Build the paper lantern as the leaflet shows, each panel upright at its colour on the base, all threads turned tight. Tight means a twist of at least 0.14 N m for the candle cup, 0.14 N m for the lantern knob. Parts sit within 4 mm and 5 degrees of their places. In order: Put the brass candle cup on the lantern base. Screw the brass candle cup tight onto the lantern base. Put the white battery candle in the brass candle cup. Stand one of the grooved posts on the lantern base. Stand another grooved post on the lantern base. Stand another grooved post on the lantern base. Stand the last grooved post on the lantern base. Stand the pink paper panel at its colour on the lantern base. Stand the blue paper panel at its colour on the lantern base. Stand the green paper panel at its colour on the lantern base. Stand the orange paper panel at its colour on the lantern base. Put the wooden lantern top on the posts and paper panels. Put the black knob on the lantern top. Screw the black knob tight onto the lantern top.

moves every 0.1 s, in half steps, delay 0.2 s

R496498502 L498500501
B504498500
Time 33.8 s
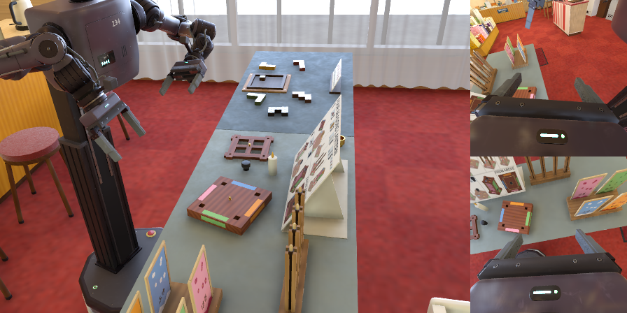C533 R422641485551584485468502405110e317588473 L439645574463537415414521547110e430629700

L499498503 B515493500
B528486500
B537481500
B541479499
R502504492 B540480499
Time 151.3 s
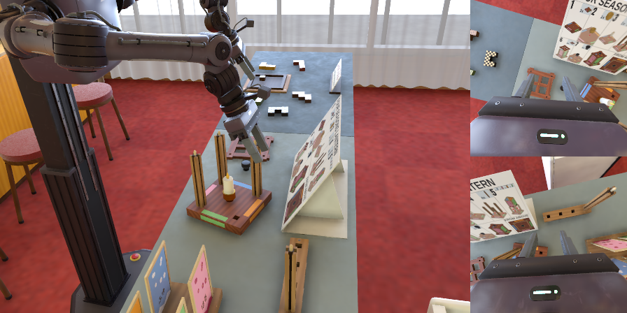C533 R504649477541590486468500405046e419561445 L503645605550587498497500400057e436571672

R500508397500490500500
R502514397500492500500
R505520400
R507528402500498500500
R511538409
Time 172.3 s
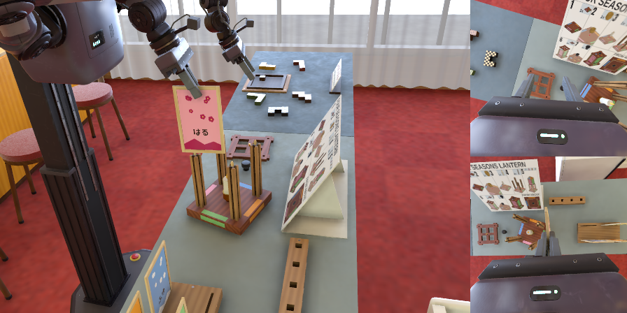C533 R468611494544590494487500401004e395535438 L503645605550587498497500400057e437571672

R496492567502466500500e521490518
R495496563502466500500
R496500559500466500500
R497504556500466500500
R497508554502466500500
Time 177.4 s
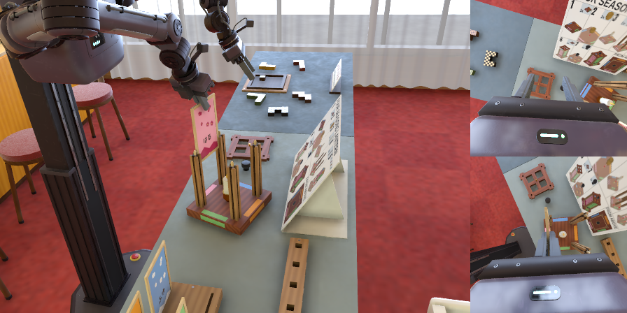C533 R466643536523590537585500448004e419548449 L503646605550587498497500400057e437571672

R496584499
R496582499
R496578499
R498562499
R498544499e502544500
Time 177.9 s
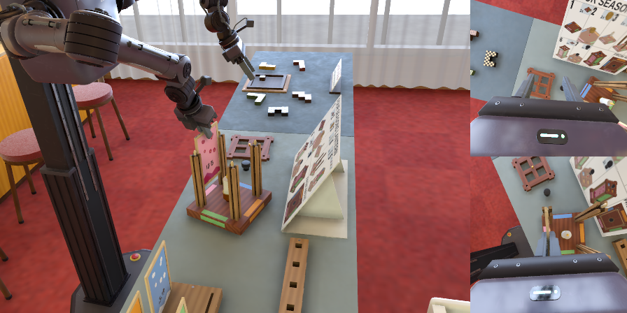C533 R466667536523590537585500448004e425563452 L503645605550587498497500400057e437571672

R497526497e497534495
R497512497
R500502498
hold
hold
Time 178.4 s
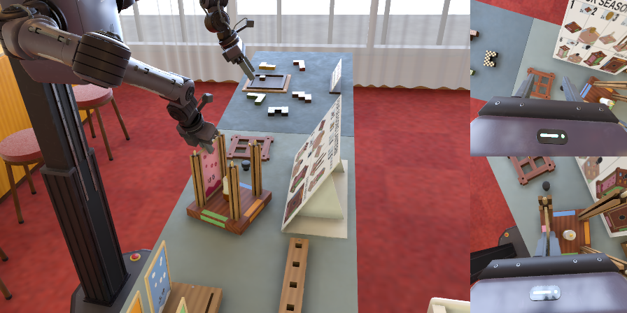C533 R466678536523590537585500448004e426572452 L503646605550587498497500400057e437571672

R496498499500500500532
hold
hold
hold
R498500499
hold
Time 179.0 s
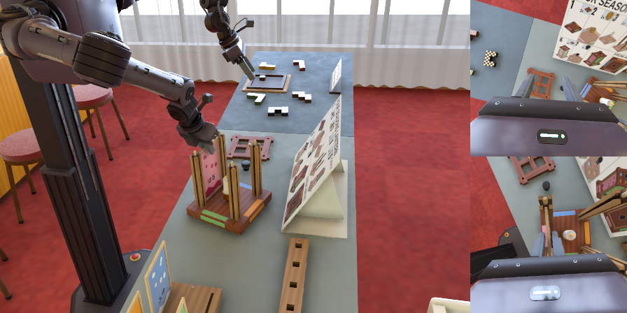C533 R466678536523590537585500448021e426572452 L503646605550587498497500400057e437571672

hold
hold
R498490499
R498480499
R498464499
R498450499500502500500
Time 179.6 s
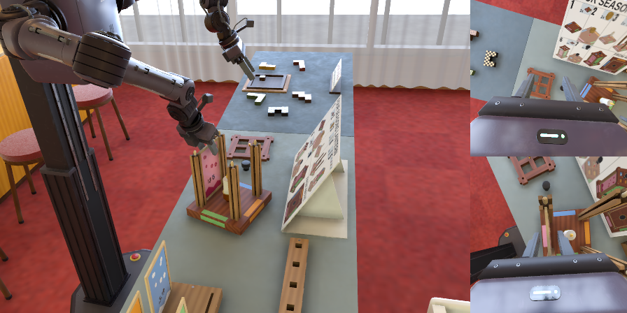C533 R466677536523590537585500448036e426572452 L503646605550587498497500400057e437571672

R497444495500508500500
R498446490500516500500
R498452482500526500500
R498458476500534500500
R495464472502536500500
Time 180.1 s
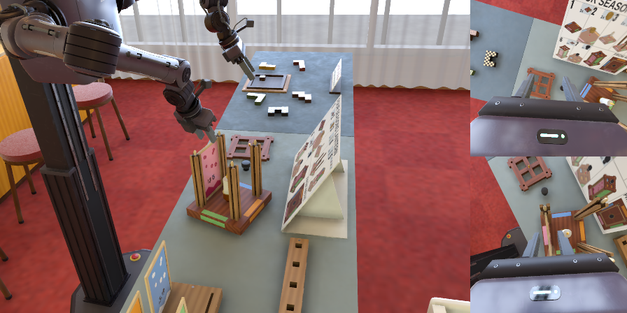C533 R466665535526590536582500442036e423565449 L503646605550587498497500400057e437571672

R495468470500536500500
R494472466500534500500
R494474465500534500500e487482491
R492476459500534500500
R491476455500534500500
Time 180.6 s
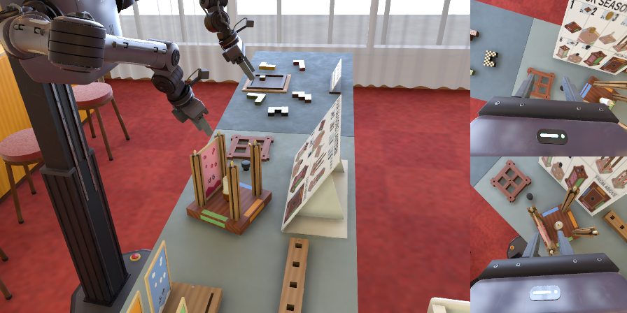C533 R465655528536590526559500419036e419561445 L503646605550587498497500400057e437571672

R489478453500534500500
R488480449500534500500
R487482446500532500500
R486484444498532500500
R486488442498534500500
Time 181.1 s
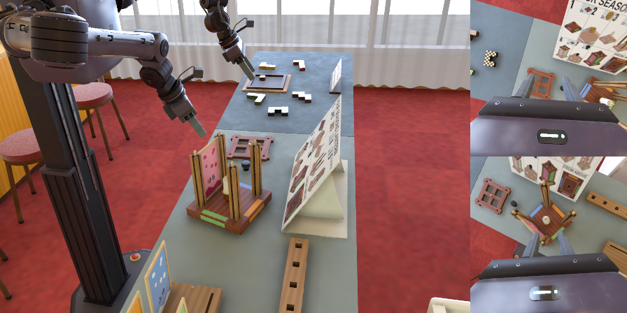C533 R463649515542590513529500404036e413557441 L503646605550587498497500400057e437571672

R485490440500534500500e474492486
R485494438500534500500e472492484
R485494436500534500500
R482498434500534500500
R482500432498534500500
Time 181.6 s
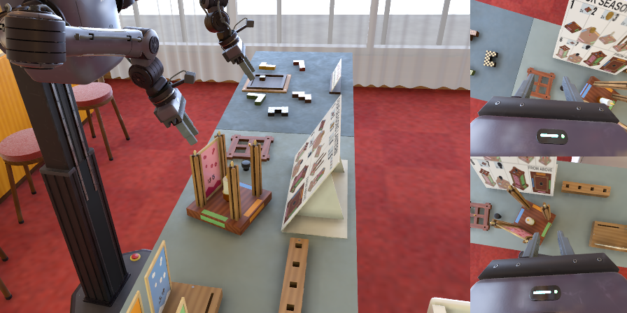C533 R460646499544590499498500400036e405555436 L503646605550587498497500400057e437571672

R482502432498534500500
R482504434500534500500
R480508435500534500500
R480510433500534500500e471504489
R480512435500534500500
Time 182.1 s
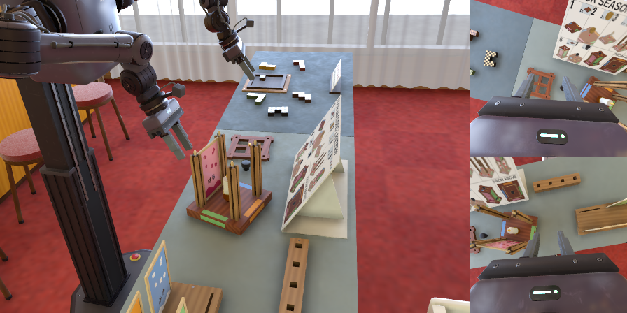C533 R456647482541590485466500406036e395557431 L503645605550587498497500400057e437571672

R481512437500534500500
R481514439498534500500
R482516441498534500500
R482518443500534500500
R483518445500534500500
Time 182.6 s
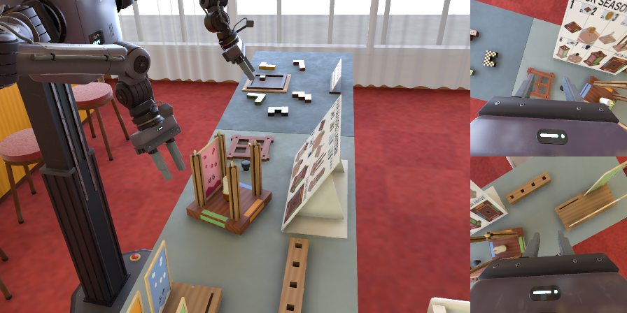C533 R451650464534590473438500422036e387560427 L503645605550587498497500400057e437571672

R481518447500532500500
R482520451500532500500
R483520455500534498500e509500502
R484520459498534499500e513500503
R486520460500534500500e515506503
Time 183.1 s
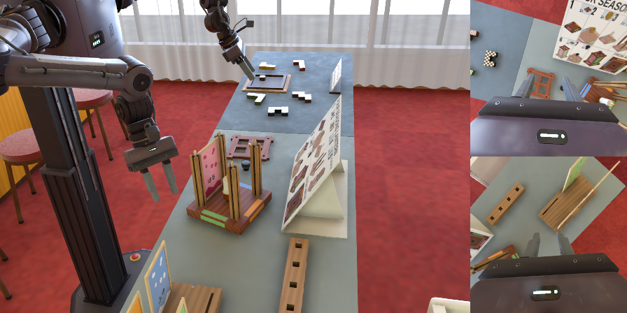C533 R447656449524590464416500445036e383563426 L503645604550587498497500400057e437571672

R485522464500534500500e519506504
R486520468500534500500
R485520471500534500500
R488520474500534500500
R489520478500534500500
